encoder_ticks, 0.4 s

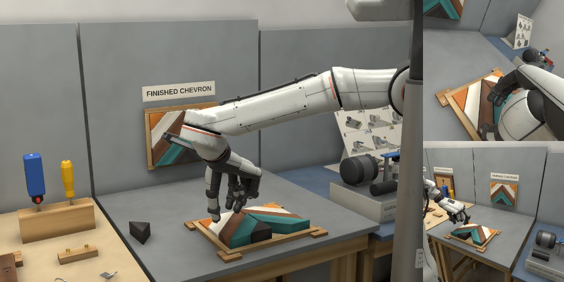R joints -68 7 100 -72 102 91, 389 388 87, 14 6 -99, 71 -70 6, 50, tips 22 31 176, 34 102 178, 9 102 178, -14 57 94, -31 55 85. Torso joints 324. Base. Camera -673 541 533, 96 -11 -24, -12 -99 -3
1278,2129,3189,1231,3213,3083,50,22,31,176,34,102,178,9,102,178,-14,57,94,-31,55,85,324,0,0,2048

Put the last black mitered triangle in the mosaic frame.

1288,2079,3248,1280,2944,2928,50,21,31,176,34,102,178,9,102,178,-14,57,94,-29,55,85,324,0,0,2048
